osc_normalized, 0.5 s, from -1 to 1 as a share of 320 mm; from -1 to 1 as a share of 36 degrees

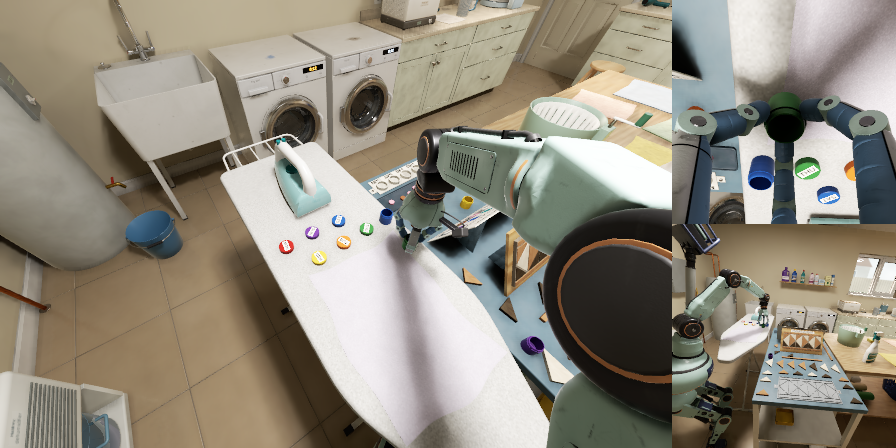R 447 329 154, -1 -1 -100, -71 71 0, 29, tips 0 -21 145, 20 11 146, -19 11 145. Base. Camera 38 256 665, 51 38 -77, 60 -80 0

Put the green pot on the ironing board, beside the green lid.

[-0.020, 0.125, -0.068, -0.005, 0.000, 0.057, 0.80, 0.000, -0.050, 0.028, 0.065, 0.034, 0.044, -0.062, 0.038, 0.044, 0.000, 0.000, 0.000]
